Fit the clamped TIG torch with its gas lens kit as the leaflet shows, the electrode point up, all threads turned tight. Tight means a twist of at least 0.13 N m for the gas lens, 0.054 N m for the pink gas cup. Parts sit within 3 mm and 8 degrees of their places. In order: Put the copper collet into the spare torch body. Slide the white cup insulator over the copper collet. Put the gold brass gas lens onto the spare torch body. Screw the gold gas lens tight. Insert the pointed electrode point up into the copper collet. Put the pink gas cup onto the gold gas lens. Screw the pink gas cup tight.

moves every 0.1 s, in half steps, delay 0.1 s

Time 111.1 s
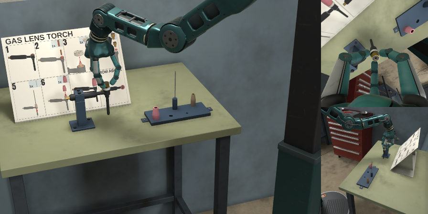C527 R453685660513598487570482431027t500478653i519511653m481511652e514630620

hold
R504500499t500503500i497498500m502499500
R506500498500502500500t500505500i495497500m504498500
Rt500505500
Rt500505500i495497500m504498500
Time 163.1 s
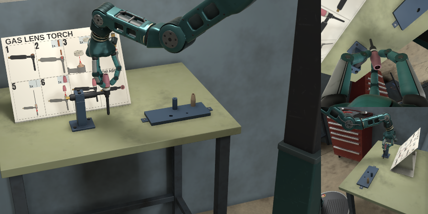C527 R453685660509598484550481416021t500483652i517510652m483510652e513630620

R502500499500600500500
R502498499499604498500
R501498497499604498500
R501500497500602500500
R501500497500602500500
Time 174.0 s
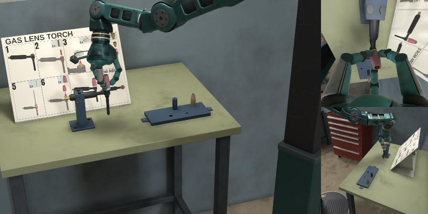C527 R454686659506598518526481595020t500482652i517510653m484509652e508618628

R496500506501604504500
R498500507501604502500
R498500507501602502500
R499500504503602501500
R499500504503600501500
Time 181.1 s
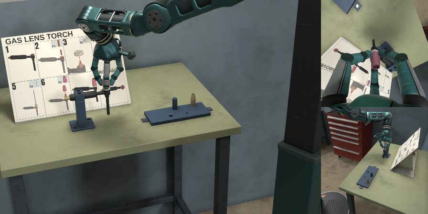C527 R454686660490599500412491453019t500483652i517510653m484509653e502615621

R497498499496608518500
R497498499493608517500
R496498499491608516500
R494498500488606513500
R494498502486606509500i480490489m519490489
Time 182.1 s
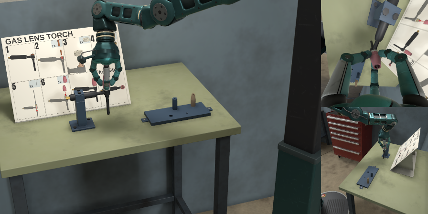C527 R454686659496599512498488599019t500483652i517510653m484509653e507613631

R494500506490604497500i480490489m519491489
R496500506496602501500i481490489m519491489
R498498505501604504500i481491490m520491489
R499498504501606504500i481491490m520490489
R499500504501590502500t500513494i481491490m520491489
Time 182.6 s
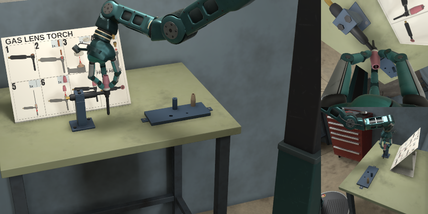C527 R453686659507600504582492557019t500483652i516509653m484509653e515626628

R499500504501570502500i481491490m520491489
R499498504501558502500i481491490m520490489
R499498504503556501500i481491490m520490489
R499498503503554501500i481491490m520490489
R501498502501554502500i481491490m520490489
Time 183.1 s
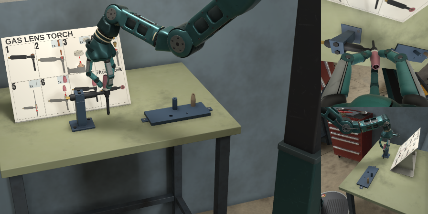C527 R453686660508600500600492497019t500483652i516509653m484509653e520634622

R501498502501550502500i481491490m520490489
R501498502500540500500i481491490m520490489
R499498503500524500500i481491490m520490489
R499498503502510499500i481491490m520490489
Ri481491490m520490489
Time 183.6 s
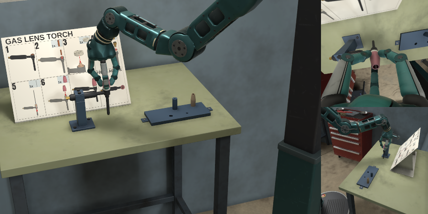C527 R453686660506600497593493464020t500483652i516509653m484509653e520636619

R498500501500502500500i481492490m520490488
Ri482492490m521490488
Ri482492490m520490488
Rt500508497i489495495m513494494
Rt500501499i498499499m502499499
Rt500499500i501500500m499500500
Rt500498500i501501500m499501500
R500500500t500498500i501501500m499501500
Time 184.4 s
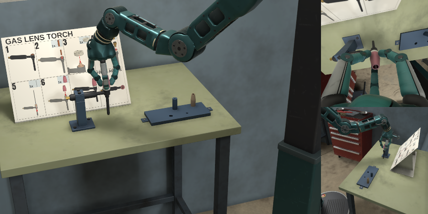C527 R453686660506600497593493463023t500481652i517510653m482511654e520636619

Rt500497500i502501500m499501500
Rt500493500i506504499m495503499
Rt500491500i507504499m493504499
Rm494503499
hold
hold
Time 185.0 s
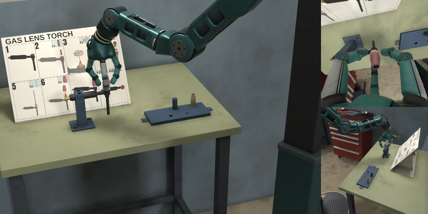C527 R453686660506600497593493463039t500472653i524514652m475514653e520636619

hold
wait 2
R500494500
R500484500
R500470500
R500454500
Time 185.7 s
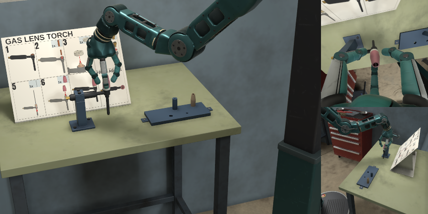C527 R453682660506600497593493463042t500471653i525514652m474515652e520636619

R501442497
R508438493
R519442487
R531452480
R537464478
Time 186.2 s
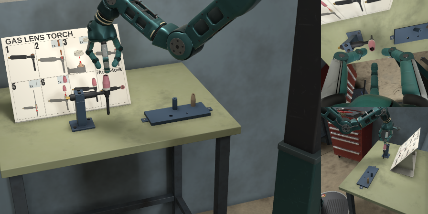C527 R456668658506600498593494463042t500471652i525514652m474515652e519635619

R530476483
R519484489
R509494495
hold
hold
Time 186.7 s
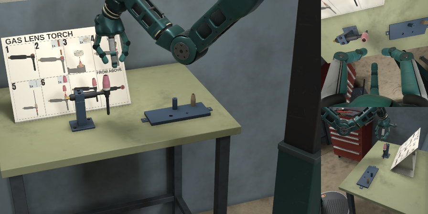C527 R462663655506600497593493463042t500471652i525514652m474515652e522638618

hold
hold
hold
hold
hold
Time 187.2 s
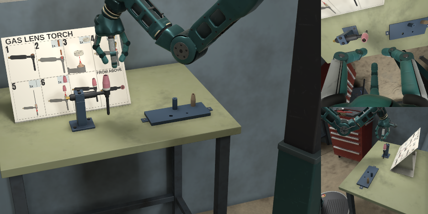C527 R462663655506600497593493463042t500471653i525514652m474515652e522638618

hold
hold
hold
hold
hold
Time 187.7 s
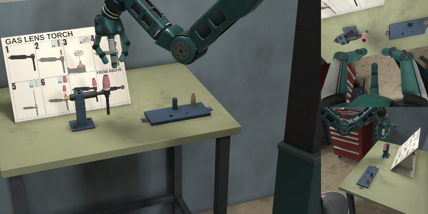C527 R462663655506600497593493463042t500471652i525514652m474515652e522638618

done
